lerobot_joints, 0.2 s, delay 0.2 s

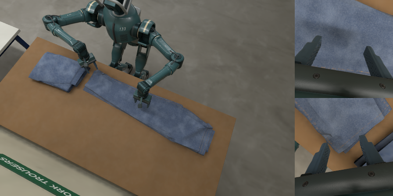R joints 109 32 -94 108 -79 79 19, 433 -56 123, 15 18 -97, 83 -55 3, 57. L joints 107 62 -96 87 -88 89 25, 521 386 114, 19 0 -98, 0 -100 -1, 81. Torso joints 250. Base. Camera 796 548 1181, -29 -13 -95, -41 91 0
{"right_j1.pos": 109.2, "right_j2.pos": 32.5, "right_j3.pos": -93.9, "right_j4.pos": 108.2, "right_j5.pos": -78.6, "right_j6.pos": 78.8, "right_j7.pos": 19.1, "right_grip.pos": 52, "left_j1.pos": 106.5, "left_j2.pos": 62.2, "left_j3.pos": -95.9, "left_j4.pos": 87.4, "left_j5.pos": -87.5, "left_j6.pos": 89.4, "left_j7.pos": 24.8, "left_grip.pos": 74, "t1.pos": 249.7, "forward.pos": 0.0, "left.pos": 0.0, "turn_left.pos": 0.0}

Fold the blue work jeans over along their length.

{"right_j1.pos": 107.5, "right_j2.pos": 31.5, "right_j3.pos": -92.4, "right_j4.pos": 105.8, "right_j5.pos": -76.0, "right_j6.pos": 82.7, "right_j7.pos": -0.3, "right_grip.pos": 52, "left_j1.pos": 105.6, "left_j2.pos": 56.1, "left_j3.pos": -95.0, "left_j4.pos": 87.6, "left_j5.pos": -86.3, "left_j6.pos": 90.8, "left_j7.pos": 30.9, "left_grip.pos": 69, "t1.pos": 249.7, "forward.pos": 0.0, "left.pos": 0.0, "turn_left.pos": 0.0}
